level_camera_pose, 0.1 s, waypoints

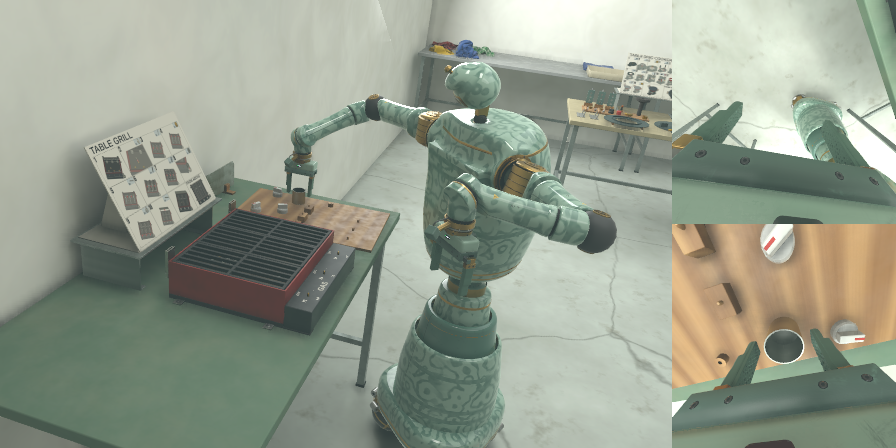R -53 869 2145, 0 100 0, -95 0 31, 71. L 329 691 1257, 0 100 -1, -39 0 92, 110. Base. Camera 925, 4 42 91, 100 -10 0
R487717786500600500405500531071 L582673564500600499461500592110 B500500500

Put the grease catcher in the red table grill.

R487717786499600500405499530018
